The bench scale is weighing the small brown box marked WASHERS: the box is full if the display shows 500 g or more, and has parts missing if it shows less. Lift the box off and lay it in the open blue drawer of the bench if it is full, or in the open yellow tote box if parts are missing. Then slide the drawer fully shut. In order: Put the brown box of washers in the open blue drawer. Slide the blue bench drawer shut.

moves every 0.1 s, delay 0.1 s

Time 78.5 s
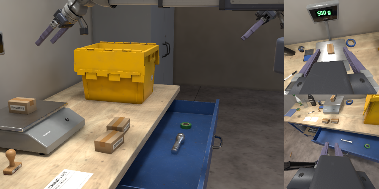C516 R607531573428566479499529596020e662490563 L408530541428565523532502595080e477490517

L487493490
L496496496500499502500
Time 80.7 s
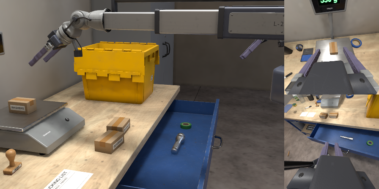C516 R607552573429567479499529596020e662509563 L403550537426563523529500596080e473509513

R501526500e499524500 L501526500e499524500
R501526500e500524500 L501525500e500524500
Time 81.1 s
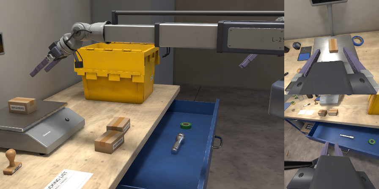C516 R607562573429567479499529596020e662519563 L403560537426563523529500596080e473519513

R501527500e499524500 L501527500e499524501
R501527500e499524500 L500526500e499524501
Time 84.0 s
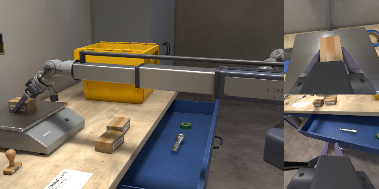C516 R607595573428566479499529596020e662553563 L377598547433571521530500595062e442553525

L501498500500500500490
L501498500500500500490
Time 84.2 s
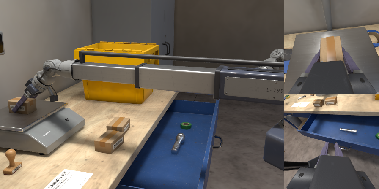C516 R607595573428566479499529596020e662553563 L376598547433571521530500595060e441553525

L501498500500500500490
hold
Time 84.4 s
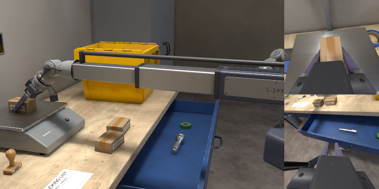C516 R607595573428566479499529596020e662553563 L376598547433571521530500595060e441553525

hold
hold
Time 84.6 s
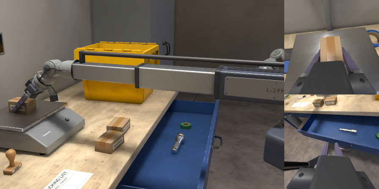C516 R607595573428566479499529596020e662553563 L376598547433571521530500595060e442553525

L501493500501500503500
L502487501502501507500
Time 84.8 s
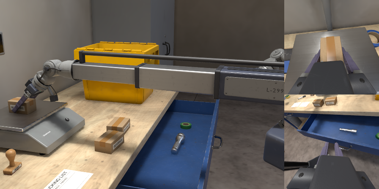C516 R607595573428566479499529596020e662553563 L376598547433571521530500595060e441553525

L509479501503503511500
R502499500 L520475500504505513500
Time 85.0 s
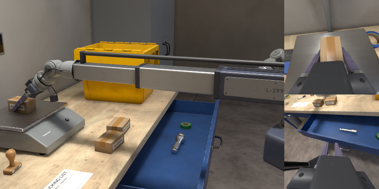C516 R607595573428566479499529596020e662553563 L376596548430568522530500595060e443553524

L538476498504508511500
L552482497502512508500
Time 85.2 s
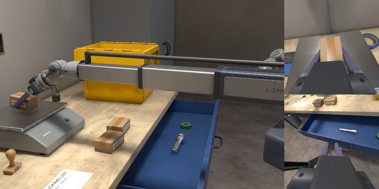C516 R607595573428566479499529596020e662553563 L379592548426561526533500594060e449553522

L560487496500514506500
L561492495499514504500
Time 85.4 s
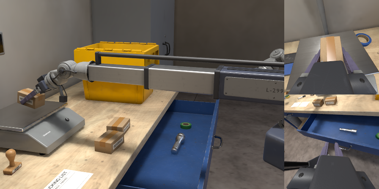C516 R607595573428566479499529596020e662553563 L389589547424556533540501591060e460553517

L561496495498515502500
L562499495498516500500
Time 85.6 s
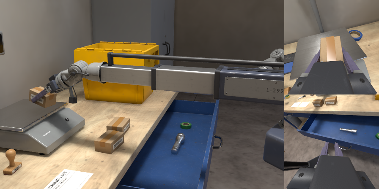C516 R607595573428566479499529596020e662553563 L401587546426554540549503587060e471553512

L563501495497516499500
L563503495497516498500
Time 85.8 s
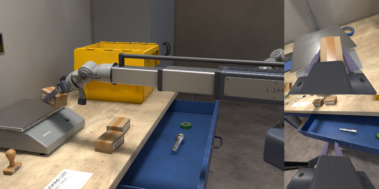C516 R607595573428566479499529596020e662553563 L413588545430554547558504581060e480553507

R501499500 L563504496497517498500
L563504495497518498500
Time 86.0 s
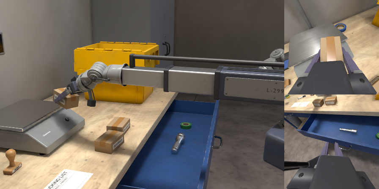C516 R607595573428566479499529596020e662553563 L426588544436556553567505574060e489553502

L564505494496518498500
L564505493496518498500
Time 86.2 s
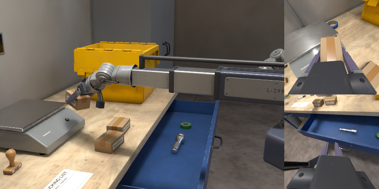C516 R607595573428566479499529596020e662553563 L438589543444557559575506566060e497553497

L564505493496518497500
L563505493497519497500
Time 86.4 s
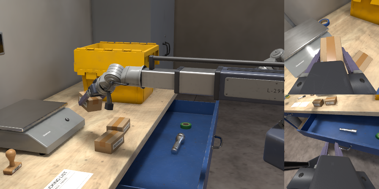C516 R607595573428566479499529596020e662553563 L451591542452560564583507556060e504553493

L563505493496519497500
L563505492496519497500
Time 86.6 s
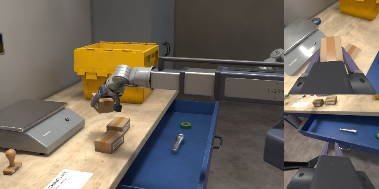C516 R607595573428566479499529596020e662553563 L463592540461562569589507544060e511553489

L564505491496520497500
L564504490497520497500
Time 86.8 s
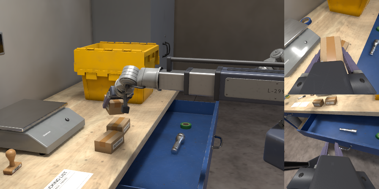C516 R607595573428566479499529596020e662553563 L476593539471564571594506532060e517553486

L564504490497520498500
L564504489496520498500
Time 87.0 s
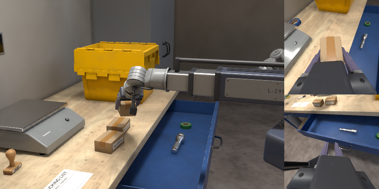C516 R607595573428566479499529596020e662553563 L485594537480565573597506522060e523553483

L564504488496521497500
L562503488497520497500
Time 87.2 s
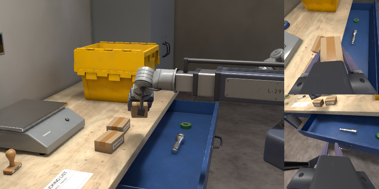C516 R607595573428566479499529596020e662553563 L501596534493567573600505505060e529553481

L559502488497519497500
L552502489497517498500
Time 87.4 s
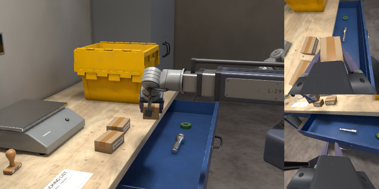C516 R607595573428566479499529596020e662553563 L514597532504569572600503491060e535553479

L540501491498513498500
L527500494498509499500
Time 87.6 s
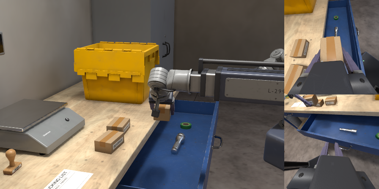C516 R607595573428566479499529596020e662553563 L524597529514570570598502479060e540553478

L514499497499505499500
hold
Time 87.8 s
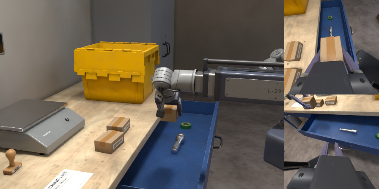C516 R607595573428566479499529596020e662553563 L530597528519571568596501473060e542553477

hold
hold
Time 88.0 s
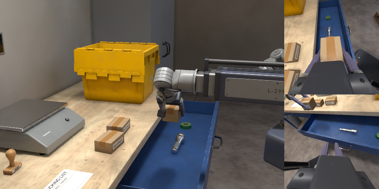C516 R607595573428566479499529596020e662553563 L532598528520571568596500471060e543553477

hold
R501500500 L500500499
R501503500e500504500 L500503499e500504499
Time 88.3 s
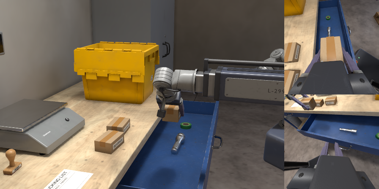C516 R607595573428566479499529596020e662553563 L531598528520571568596500471060e542553477

R500508500e500509500 L501507500e500509499
R500514500e500515500 L501513500e500515499
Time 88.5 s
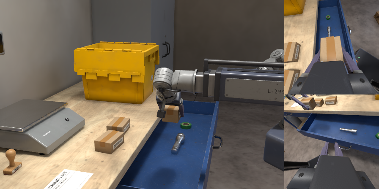C516 R607596573428566479499529596020e662553563 L531599528520571568596500471060e542553477

R500519500e500519500 L500518500e500519500
R501523500e500522500 L500522500e500522500
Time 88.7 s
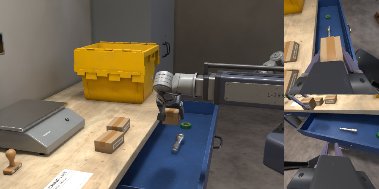C516 R607599573428566479499529596020e662556563 L531602528520571568596500471060e542556477

R501527500e499524500 L500526500e500524501
R501529500e498524500 L501528500e501524502
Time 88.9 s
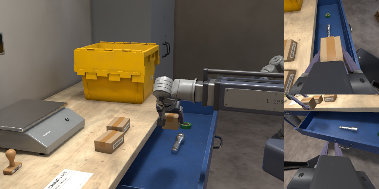C516 R607604573428566479499529596020e662561563 L531606528520571568596500471060e542561477

R500528500e498524500 L501528500e501524501
R500528501e499524500 L500527499e500524501
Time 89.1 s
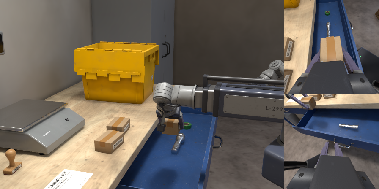C516 R607608572429567479499529596020e662566563 L531611528520572567596500471060e542566478

R501526501e500524500 L500525499e500524500
R501527500e500524500 L500526500e500524500
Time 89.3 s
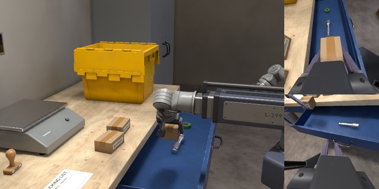C516 R607614573429568479499529596020e662571563 L531617528520572567596500471060e543571478

R501527500e500524499 L501526500e500524500
R500526500e499524500 L501526500e500524500
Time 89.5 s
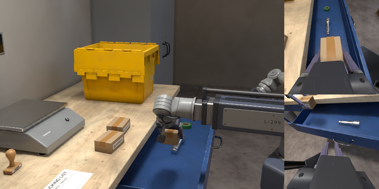C516 R607619573429568479499529596020e662576563 L531622528520572567596500471060e542576478

R500526500e500524500 L501526499e500524500
R501526500e500523500 L500525500e500523500
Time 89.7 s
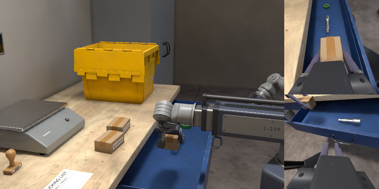C516 R607624573429567479499529596020e662581563 L531627528520572566596500471060e543581478

R501526500e500524500 L500525500e500524500
R501526500e500524500 L500525500e500524500
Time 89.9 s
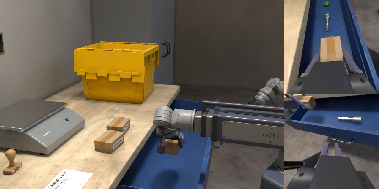C516 R607629573429567479499529596020e662586563 L531632528520572567596500471060e543586478

R500527500e499524500 L500526499e500524500
R500527500e499524500 L500526499e500524500
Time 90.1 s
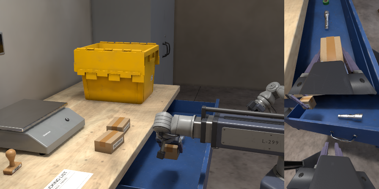C516 R607634573429567479499529596020e662591563 L531637528520572567596500471060e543591478

R500527500e499524500 L500526500e500524500
R501526500e500524500 L501526500e500524500
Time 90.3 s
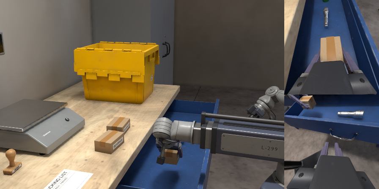C516 R607639573429568479499529596020e662596563 L531642528520572566596500471060e542596478

R501526500e500524500 L501525500e500524500
R501525500e500523500 L501525500e500523500
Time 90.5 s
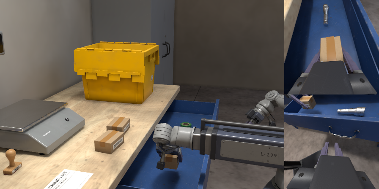C516 R607644573429568479499529596020e662601563 L531647528520572566596500471060e543601478

R500526500e500524500 L500525499e500524500
R500526500e500524500 L500526499e500524500
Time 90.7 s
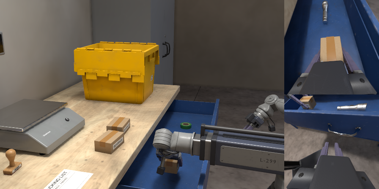C516 R607649573429567479499529596020e662606563 L532652528520572567596500471060e543606478

R500524500e500524500 L500523500e500524499
R501520500e502524501 L500519500e499524498
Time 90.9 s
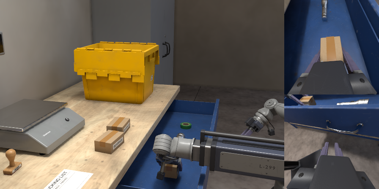C516 R607654573429567479499529596020e662611563 L531657528520572567596500471060e543611478

R501514500e502518501 L500513500e499518498
R501508500e501510501 L500508499e500510499
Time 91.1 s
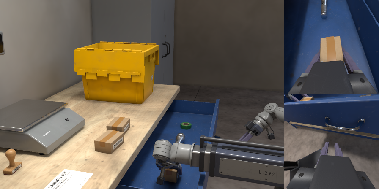C516 R607658573428566479499529596020e662616563 L531661528520571568596500471060e542616478

Le500504500
R500500500
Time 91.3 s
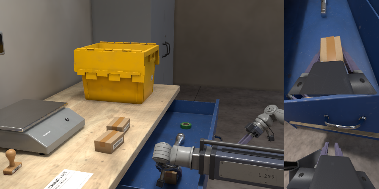C516 R608659572428566479499529596020e662618563 L531662528520571568596500471060e542618477

hold
hold
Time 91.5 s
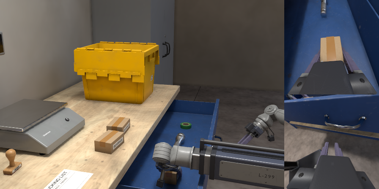C516 R607659572428566479499529596020e662618563 L531662528520571568596500471060e542618477

hold
L501500501500500500520
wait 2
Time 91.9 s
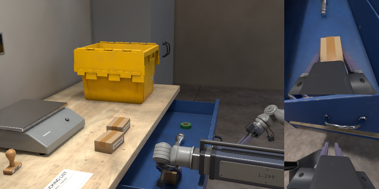C516 R607660572428566479499529596020e662618563 L531662528520571568596500471060e542618477

hold
L500500500
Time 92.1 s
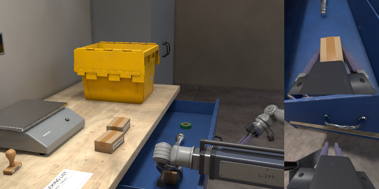C516 R607660572428566479499529596020e662618563 L532663528520571568596500471072e542618477

hold
L500499501
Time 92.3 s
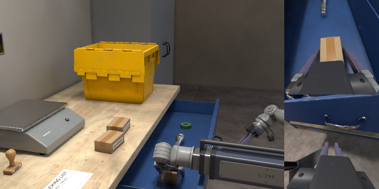C516 R607660572428566479499529596020e662618563 L532663528520571568596500471080e542618478

L501495504503500499500
L503490509506500498500
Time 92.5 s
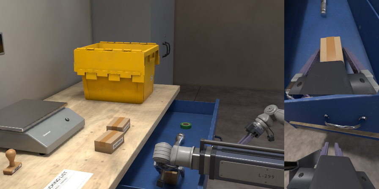C516 R607660572428566479499529596020e662618563 L532662528520571568596500471080e542618478

L504483514510500497500
L505477518513500496500
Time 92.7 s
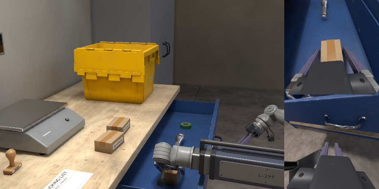C516 R607660572428566479499529596020e662618563 L532660530521567571596500471080e542618478

L506471520516500496500
L506466521518500495500
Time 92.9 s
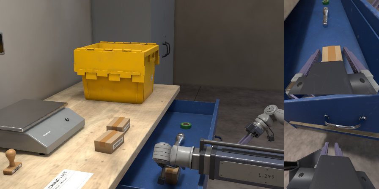C516 R607660572428566479499529596020e662618563 L533655534523559577596500471080e542618478

L506463519519500495500
L505462517519500494500
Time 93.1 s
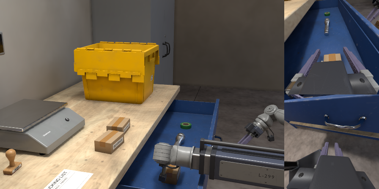C516 R607660572428566479499529596020e662618563 L534648538525548584596500471080e542618478

L505461514519500494500
R498499501 L504459513519500494500
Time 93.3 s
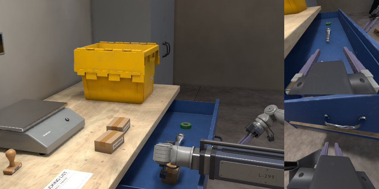C516 R607660572428566479499529596020e662618563 L535641541527537589596500471080e542618478

R491498502500500501500 L503458510519500495500
R482496504500500502500 L502458508519500495500
